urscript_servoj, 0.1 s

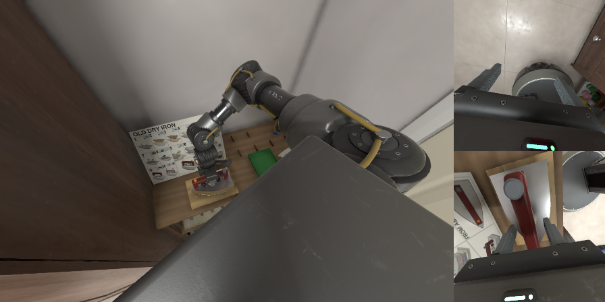R joints 78 26 -121 108 -58 -21 99, 408 -199 913, 0 0 -100, -94 34 0, 56. L joints 0 4 129 38 3 -41 118, -57 451 570, 0 0 -100, 93 -36 0, 110. Torso joints 923. Base. Head -40 55. Camera 105 -46 1608, 44 -37 -82, -64 -77 0
servoj([1.3623, 0.4483, -2.1093, 1.8804, -1.0145, -0.3645, 1.7257]) # right
rq_move(125) # right
servoj([-0.0033, 0.0637, 2.2458, 0.6593, 0.0468, -0.7127, 2.0636]) # left
rq_move(0) # left
set_torso([0.923])
set_base([0.000, 0.000, 0.0000])
set_head([-0.6975, 0.9591])

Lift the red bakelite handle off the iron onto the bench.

rq_move(218) # right
set_base([0.000, 0.000, 0.0005])
